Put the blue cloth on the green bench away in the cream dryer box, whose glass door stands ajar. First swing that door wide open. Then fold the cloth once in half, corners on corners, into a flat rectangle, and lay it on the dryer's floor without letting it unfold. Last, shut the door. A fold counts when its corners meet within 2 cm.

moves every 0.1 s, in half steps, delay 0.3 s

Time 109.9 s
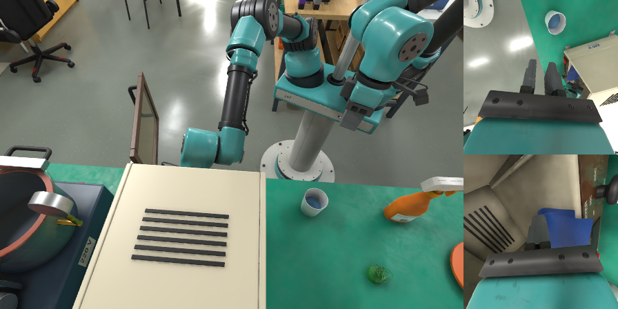C556 R471654304478572434523569568000 L572609347492598485452483414018

R497506487
R497508487
R498510488
R498510491
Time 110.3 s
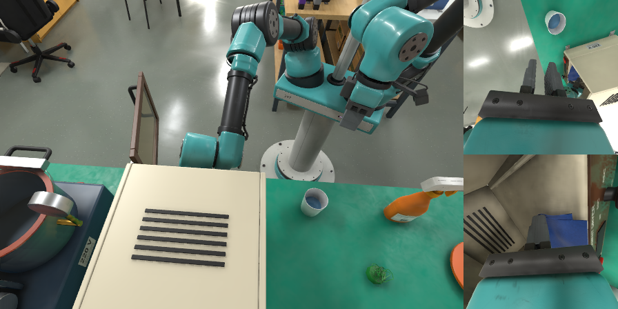C556 R471655301478572434523569568000 L572609347492598485452483414018

R499504496
hold
hold
R499502498
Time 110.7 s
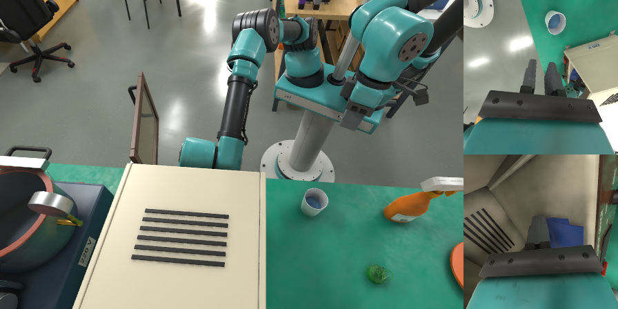C556 R470656300479572434523569568000 L572609347492598485452483414018

hold
hold
hold
hold
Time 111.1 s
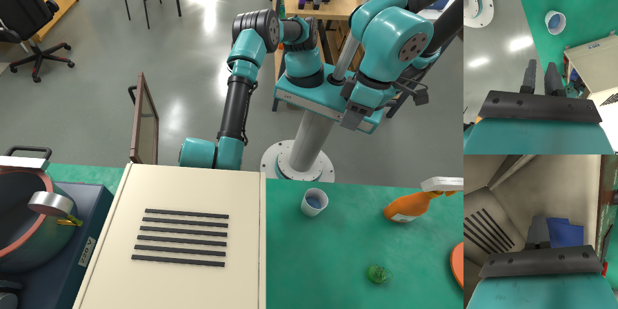C556 R470656299478572434523569568000 L572609347492598485452483414018

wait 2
R501488502
R501476504
R497472513506502498500
R495476525515504496500
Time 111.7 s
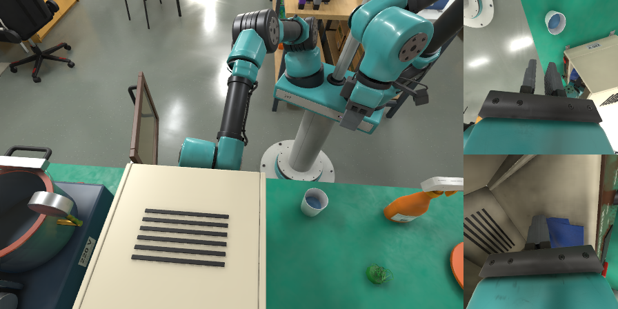C556 R470656300479572434523569568000 L572609347492598485452483414018

R491482539522506492500
R487488550528508490500
R488492554529510488500
R490490550527510488500
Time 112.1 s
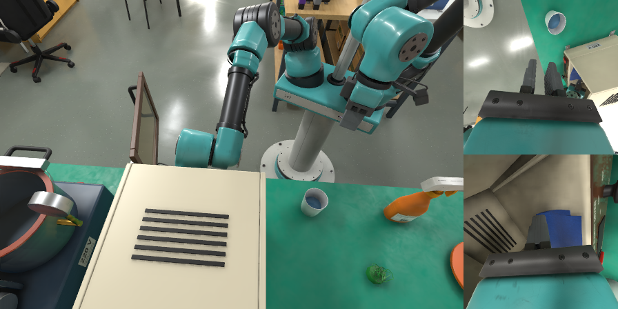C556 R469650305479579442527561574000 L572609347492598485452483414018

R491494539521506491500
R495496525515504493500
R499498514
R498500504503500500500
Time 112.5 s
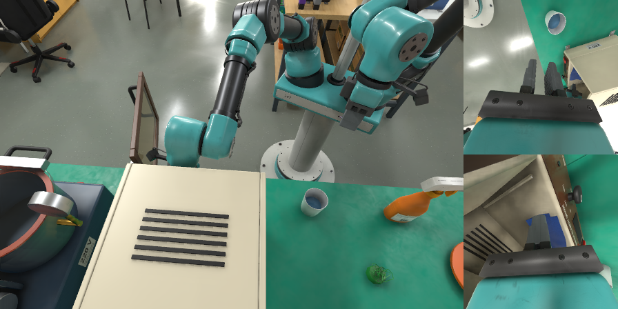C556 R467649316483590459536544582000 L572609347492598485452483414018

hold
R500502500
R502500499
R502498490494498502500
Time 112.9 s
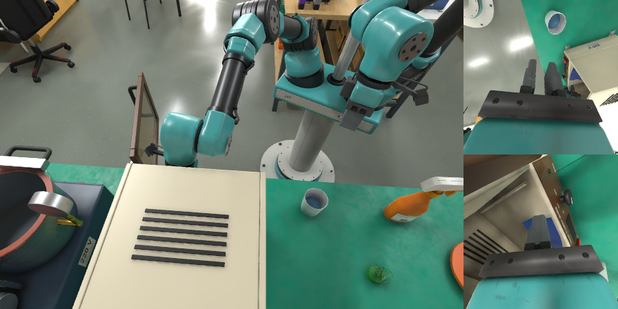C556 R466649317483591463537541583000 L572609347492598485452483414018

R503498482488496505500
R504496471481494508500
R508496460473492512500
R510498455471490512500
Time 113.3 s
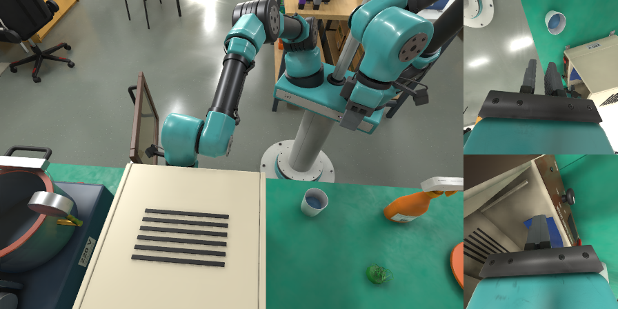C556 R467648315482589459535545582000 L572609347492598485452483414018

R511502454471488512500
R510508455474488509500
R509512461481490505500
R507516471488492505500
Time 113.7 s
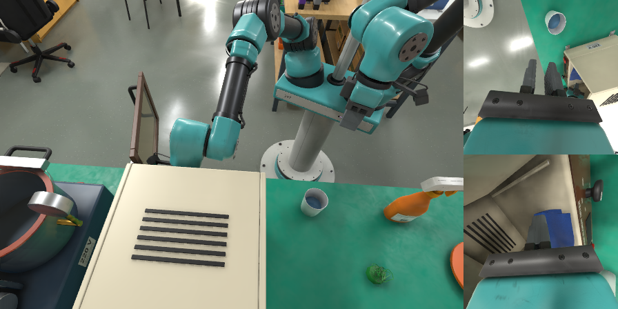C556 R469648306479577440525564573000 L572609347492598485452483414018

R503514479493496504500
R501516486496498501500
R499514490
R498510491
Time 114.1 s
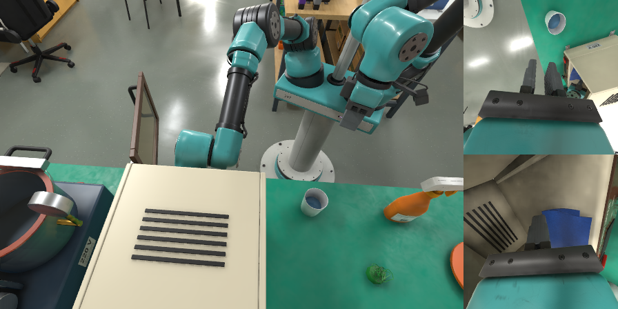C556 R470651299481570431518571568000 L572609347492598485452483414018

R499510490
R499508490
R498510491
R496508493
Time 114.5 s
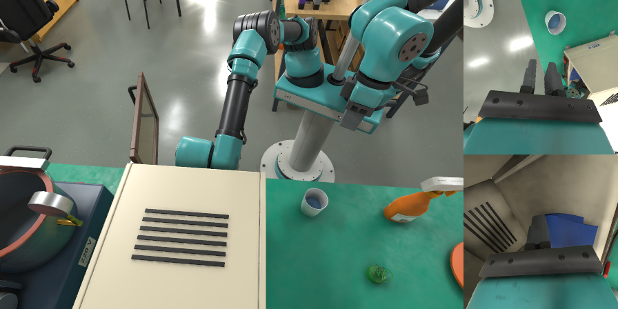C556 R470654297481569431518572567000 L572609347492598485452483414018

R498510494
R501510494
R499508496
R499504498
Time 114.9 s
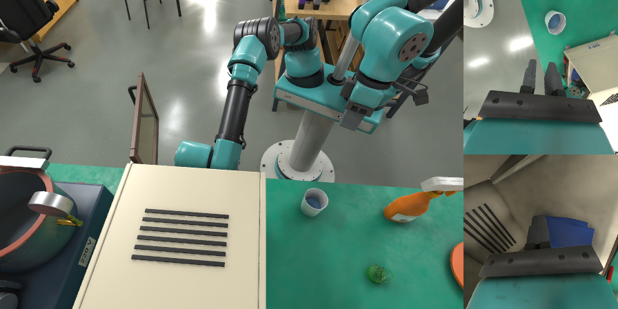C556 R470656295481569431518572567000 L572609347492598485452483414018

hold
hold
R502494506500502500500
R503484513500504500500
R504476523502506499500
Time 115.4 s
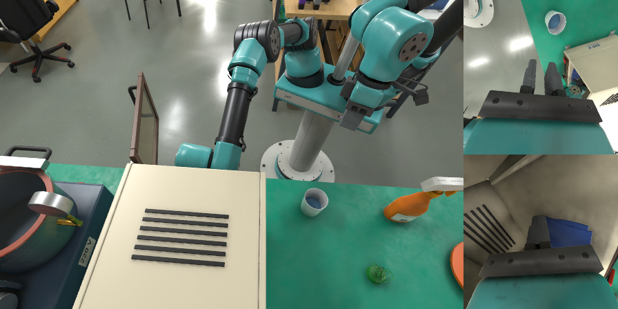C556 R470656295481569430518572567000 L572609347492598485452483414018

R504474533506506498500
R500470550510504497500
R495474566516502494500
R492476577522500492500
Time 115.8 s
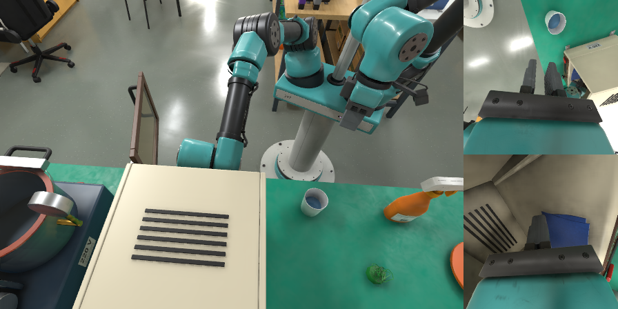C556 R470653298479570432521571567000 L572609347492599485452483414018

R491476580528498490500
R492474585531498490500
R493476582532498489500
R493478576531496490500
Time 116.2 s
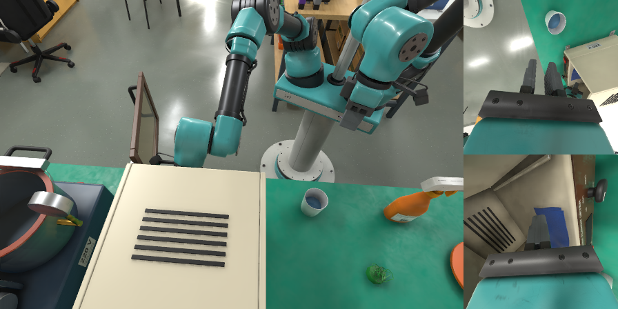C556 R469647313481580442525561576000 L572609347491599485452483414018

R494480570529496491500
R495482554522498492500
R498488535516498494500
R498494517
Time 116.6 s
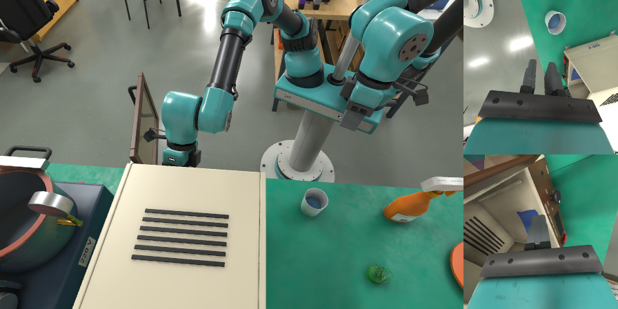C556 R467642331488591461526541587000 L572609347491598485452483414018

hold
hold
hold
R507506484494500502500
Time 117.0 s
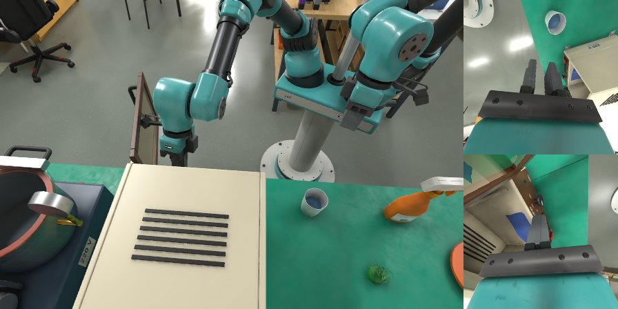C556 R466640337491595470527531591000 L572609347492598485452483414018

R515512464488502505500
R521520444480502507500
R526524429472502507500
R528528422471504509500
